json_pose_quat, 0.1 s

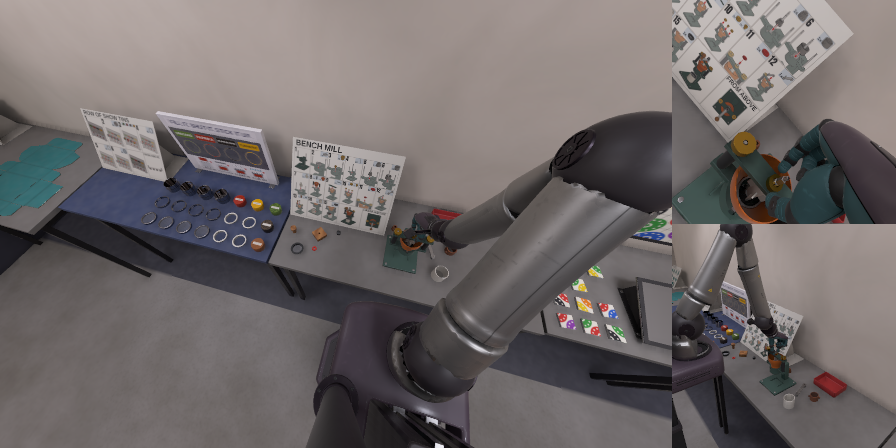R 452 0 1016, 0 -1 -100, 95 30 0, 13, tips 15 27 124, 15 67 126, 6 44 72, -10 40 65, -22 39 59. Base. Camera 8 171 1716, 50 14 -85, 26 -97 0
{"arm": {"position": [0.452, 0.000, 1.016], "rotation": [0.003, 0.591, 0.807, -0.002], "gripper": 0.013, "thumb": [0.015, 0.027, 0.124], "index": [0.015, 0.067, 0.126], "middle": [0.006, 0.044, 0.072], "ring": [-0.010, 0.040, 0.065], "little": [-0.022, 0.039, 0.059]}, "base": [0.000, 0.000, 0.000]}

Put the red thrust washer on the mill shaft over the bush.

{"arm": {"position": [0.452, 0.000, 1.040], "index": [0.015, 0.066, 0.126], "middle": [0.006, 0.044, 0.074], "ring": [-0.010, 0.040, 0.066], "little": [-0.021, 0.039, 0.059]}}
